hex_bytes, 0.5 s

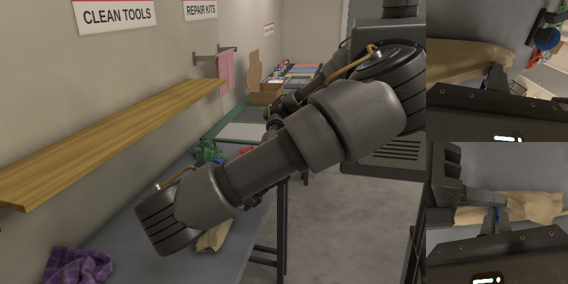R 2 582 841, -69 71 17, 24 0 97, 9. L -22 585 852, 18 67 72, 16 -75 65, 0. Base. Camera 637, -3 38 92, 100 8 0

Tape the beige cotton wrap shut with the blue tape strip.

800800800800800800E9F8067CE828800800800FF1800800800
